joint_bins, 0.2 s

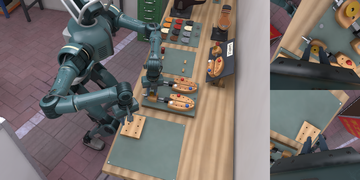R joints 121 78 -108 108 -80 99 -108, 392 -396 130, 0 0 -100, -67 -74 0, 26. L joints 91 -10 -88 67 90 -92 -164, 439 -130 59, 0 0 -100, 87 48 0, 27. Torso joints 260. Base. Camera 651 -991 1058, -23 63 -74, 94 33 -1

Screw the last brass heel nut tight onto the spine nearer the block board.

128 128 128 128 128 128 128 59 128 128 128 128 128 128 133 86 128 128 128 128
